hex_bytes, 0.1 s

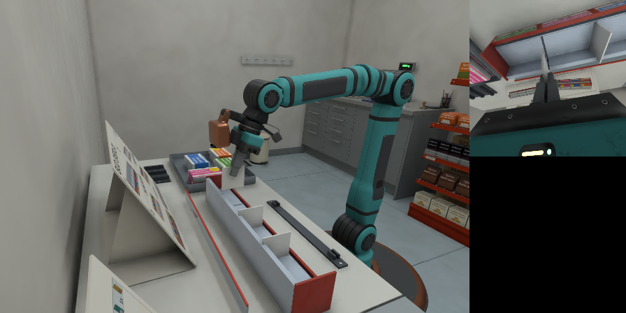R 6 305 749, -32 94 -14, 39 0 -92, 2. Base. Camera 455, 1 33 94, 100 -3 0

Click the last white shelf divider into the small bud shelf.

800800800800800800FF9800800800
